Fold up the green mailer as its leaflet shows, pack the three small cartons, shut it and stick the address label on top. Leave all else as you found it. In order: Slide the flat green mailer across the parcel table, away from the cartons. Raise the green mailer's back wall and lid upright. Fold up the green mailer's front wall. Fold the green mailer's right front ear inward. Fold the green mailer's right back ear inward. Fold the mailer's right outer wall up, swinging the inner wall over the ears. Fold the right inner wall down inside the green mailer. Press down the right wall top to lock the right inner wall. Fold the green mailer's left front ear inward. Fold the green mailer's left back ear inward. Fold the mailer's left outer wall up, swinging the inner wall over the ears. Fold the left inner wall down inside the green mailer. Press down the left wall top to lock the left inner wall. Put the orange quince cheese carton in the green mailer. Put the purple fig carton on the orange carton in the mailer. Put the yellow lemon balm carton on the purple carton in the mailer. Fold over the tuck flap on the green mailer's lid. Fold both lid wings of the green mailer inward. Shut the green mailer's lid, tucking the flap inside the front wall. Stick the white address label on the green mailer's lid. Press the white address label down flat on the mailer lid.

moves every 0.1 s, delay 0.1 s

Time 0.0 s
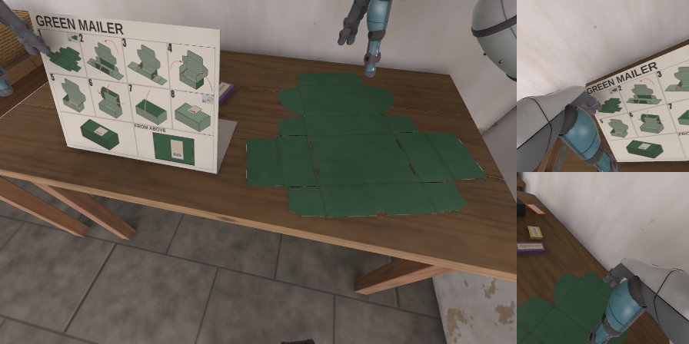C555 R557564378501600499486501599119t521486652i530630654m506630655e645561294 L387553351499600501514501401119t522514652i530370654m506370654e342565245

hold
R500498500 L500499500
R500495500e501493499 L500495500e501497501
R500489500e501487498 L500489500e502494501
R500484499e502481497 L500484499e503489501
R500481499e501478497 L501481499e503485501
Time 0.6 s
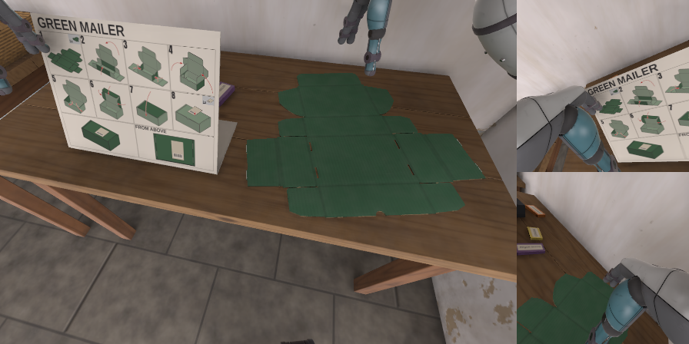C555 R557563379501600499486501599119t521486652i530630654m506630655e645559294 L387553351500600501514501401119t522514652i530370654m506370654e343565246

R500477500e501475497 L500477500e503481501
R500473500e500473498 L500473500e503478502
R500470500501500500500e500472499 L500470500501500500500e503477503
R500473500e500474499 L500472500e503478502
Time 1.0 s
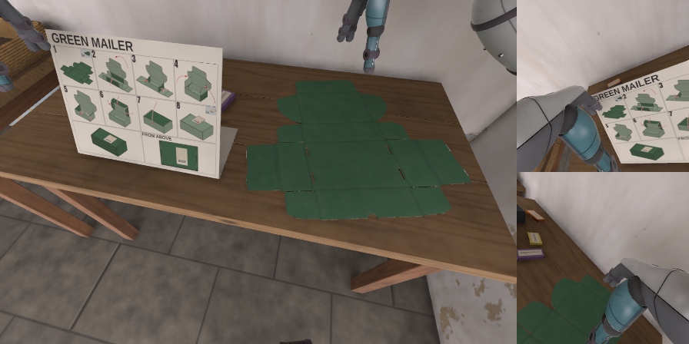C555 R557562381501600499486501599119t521486652i530630654m506630655e645557296 L386552353500600501514501401119t522514652i530370654m506370654e344566249

R500475500e500475499 L500474500e502478502
R500478500e500477499 L500478500e502480501
R500479501e500478499 L500480500e502481501
R500480500e500479498 L500481500e502482500
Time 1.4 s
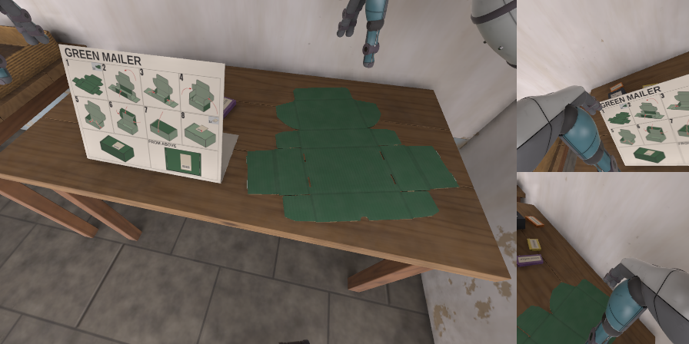C555 R557560383501600500486500599119t521486652i530630654m506630655e645556297 L386550355500600501514501401119t522514652i530370654m506370654e344566252

R500480500e500479498 L500480500e502480500
R500477500e500477498 L500478500e502479500
R500477500e500476498 L500477500e502478500
R500477500e500476497 L500478500e502478499
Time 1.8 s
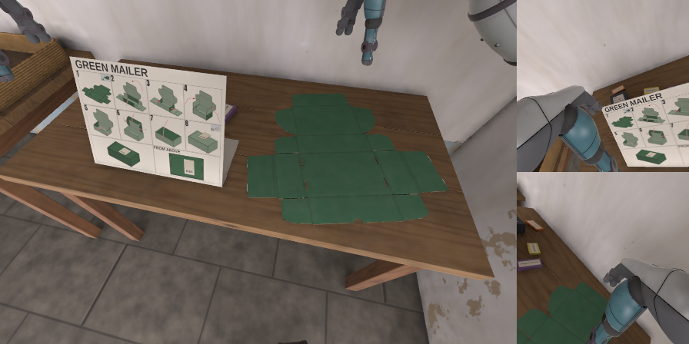C555 R556560385501600500486500599119t521486652i530630654m506630655e644555299 L386550357500600501514501401119t522514652i530370654m506370654e345567254

R500477500e500475497 L500477500e502477499
R500475500e500474497 L500475500e502477499
R500477499e500474496 L500476500e502477498
R500477499e500474495 L501476500e502476497
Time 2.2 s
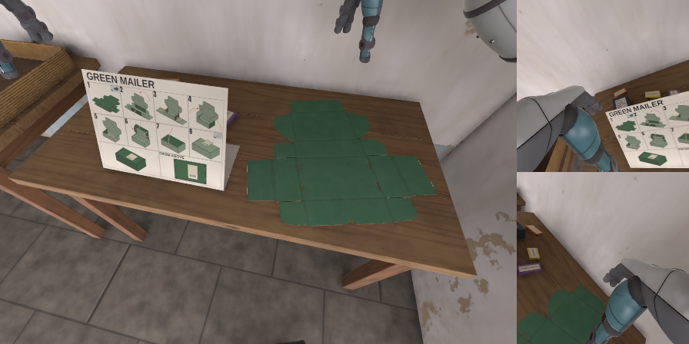C555 R556561388501600500486500599119t521486652i530630654m506630655e644555301 L385551360500600501514501401119t522514652i530370654m506370654e345567257

R500474500501500500500e500471495 L500474499501500501500e502474497
R500473500e500471495 L500474499e503475497
R500476500e500472494 L500476499e503476496
R500477500e500472494 L500477500e503475496
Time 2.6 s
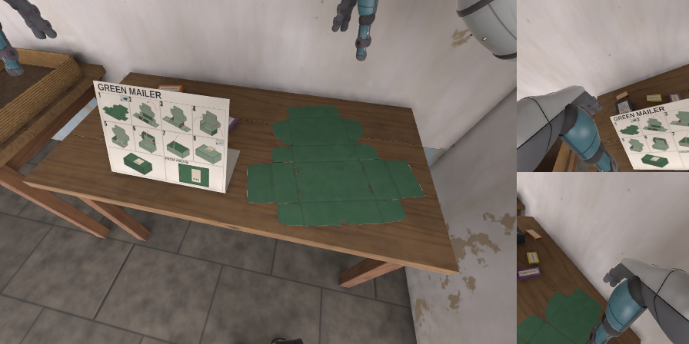C555 R555562393501600501486499599119t521486652i530630654m506630655e643556304 L385552365499600502514502401119t522514652i530370654m506370654e346570261

R500478500e500473493 L500478500e503475495
R500479499e499473493 L500479500e504476495
R500478500e499472492 L500479500e505476494
R501478500e499471491 L500479500e506476494
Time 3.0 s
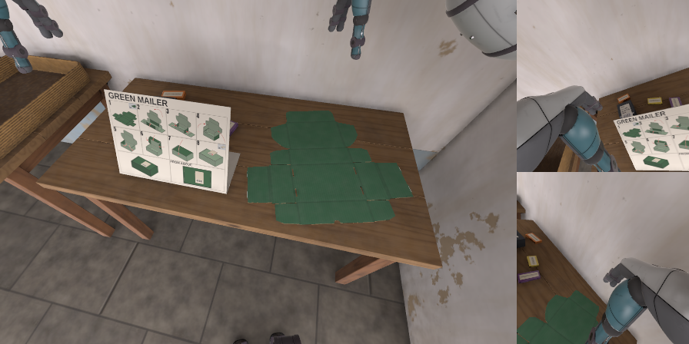C555 R554564400501600501486499599119t521486652i530630654m506630655e641556308 L384554372499600502514502401119t522514652i530370654m506370654e347571265

R500482500e498472490 L500482500e506477493
R500488500e498475490 L500487500e507479491
R499494501499500500500e497481491 L500495501499500500500e507485493
R500500501e498490495 L500500502e506493497
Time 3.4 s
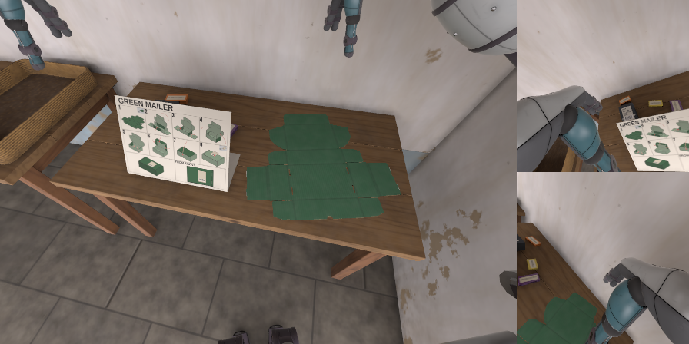C555 R553568408501600501486499599119t521486652i530630654m506630655e639555312 L383558380499600502514502401119t522514652i530370654m506370654e348572270

R500506501499500500500e499498498 L500505502499500499500e503501500
hold
L500497501500500500500
hold
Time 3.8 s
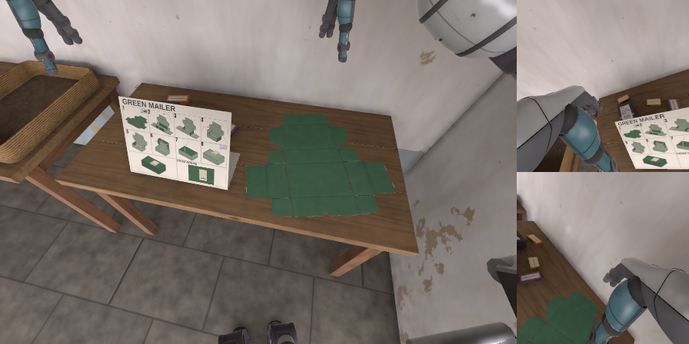C555 R553572410501600499486501599119t521486652i530630654m506630655e639557314 L382562383500600500514500401119t522514652i530370654m506370654e349575272

R500497499500500500500 L500497498
Li500499500
R500498500 Lt500506498i500493497m500497498
Lt498515493i500482490m500489493
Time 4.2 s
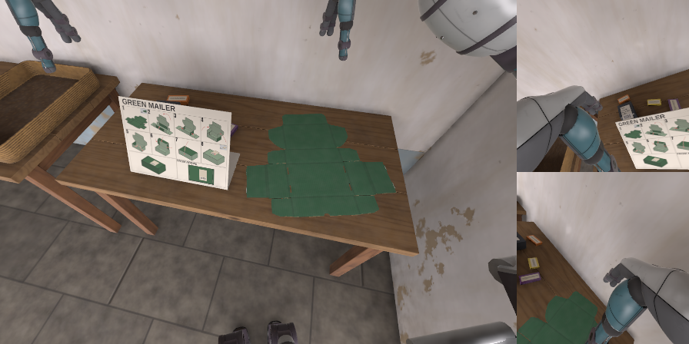C555 R553572410501600499486501599119t521486652i530630654m506630655e638557314 L382561383500600500514500401119t522514652i530370654m506370654e349574273

Lt503526484i500475483m500477485
Lt505525481i500475481m500475482
Lt502516486i500485485m500485487
Lt500508492i500492491m500491491
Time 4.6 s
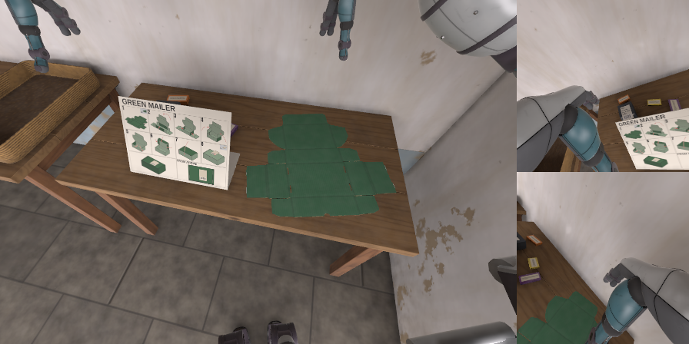C555 R553572410501600499486501599119t521486652i530630654m506630655e638557314 L382561383500600500514500401119t525540636i530346638m506346638e349574272

Lt496503496i500496495m500495495
hold
Ri500501500
Rt500494498i500507497m500503498
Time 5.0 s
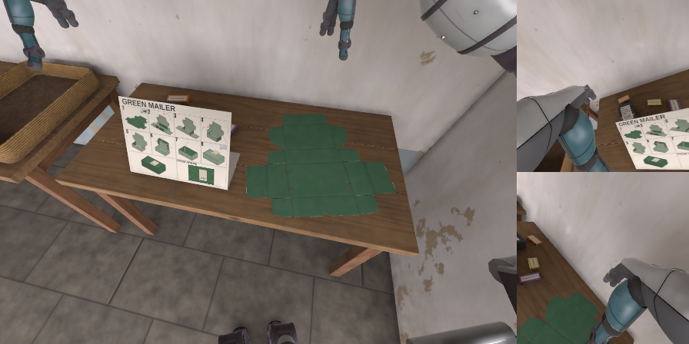C555 R553572410501600499486501599119t521486652i530630654m506630655e638557314 L382561383500600500514500401119t521545630i530340631m506340632e349574272

Rt499484492i500518490m500513492
Rt499476486i500525484m500522485
Rt502476482i500525481m500523482
Rt501484486i500516484m500514488
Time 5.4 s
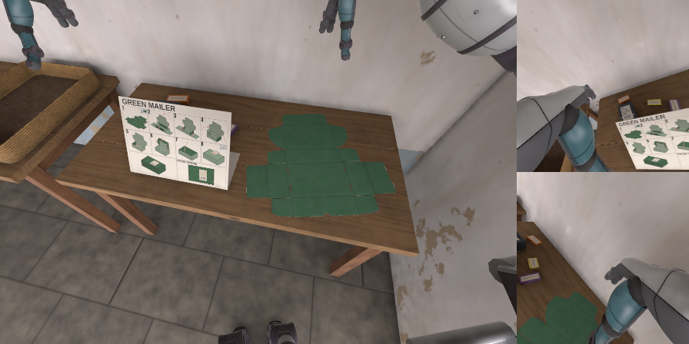C555 R553571410501600499486501599119t521468642i530648645m506646644e638557314 L382561383500600500514500401119t521545630i530340630m506340632e349574272

Rt501491490i500509489m500511490
Rt499497495m500506495
hold
hold
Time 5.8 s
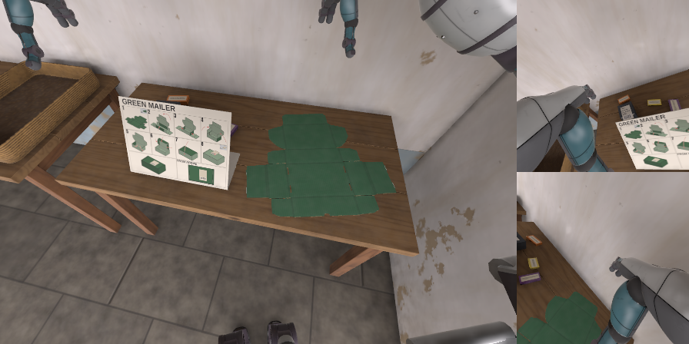C555 R553571410501600499486501599119t522456630i530660631m506660632e638557314 L382561383500600500514500401119t521545630i530340630m506340632e349574272

R499500500500500501500
R496501500500500502500
R493502499499500504500
R490503498499500506500
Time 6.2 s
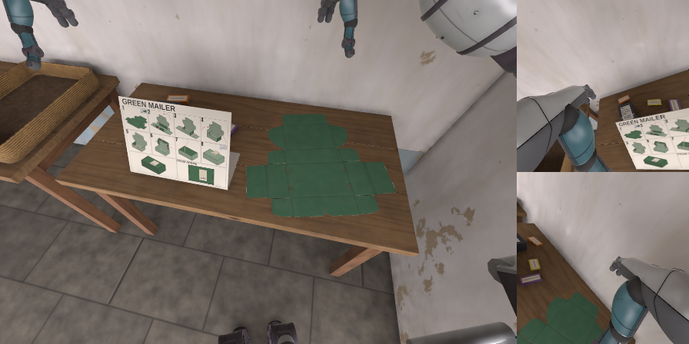C555 R551572410498600499486501599119t521456630i530660630m506660632e638557314 L382561383500600500514500401119t521545630i530340630m506340632e349574272

R487505497498500508500e502502497
R484506496498500510500e503502497
R481505495497500513500e503503497
R478505494496500515500e502506497
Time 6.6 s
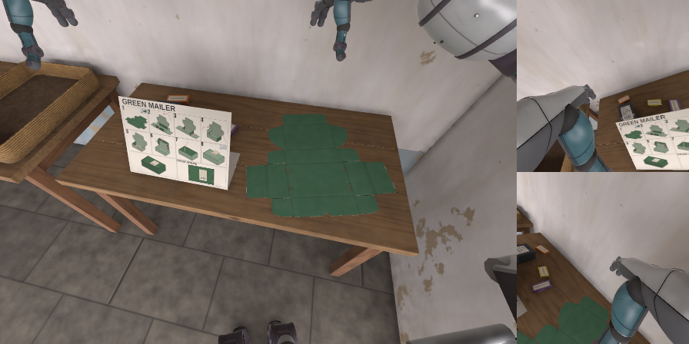C555 R544574408485599496485502599119t521456630i530660630m506660632e639558313 L382561382500600500514500401119t521545630i530340630m506340632e349574272

R475503494495500517500e502506496
R473502493495501519500e502507495
R471503491493502521500e503509494
R470500490492503523500e504509494
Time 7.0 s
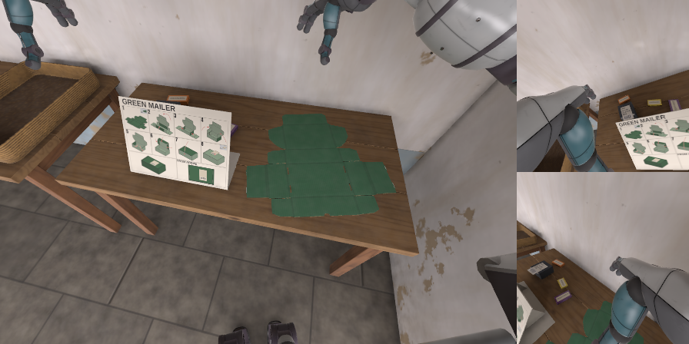C555 R531575405457589488486507599119t521456630i530660630m506660632e640561312 L382561383500600500514500401119t521545630i530340630m506340632e349574272

R470497490491503525500e504509493
R470495490489504527500e504511492
R471490491487505529500e504511492
R474486491485507531500e504511492
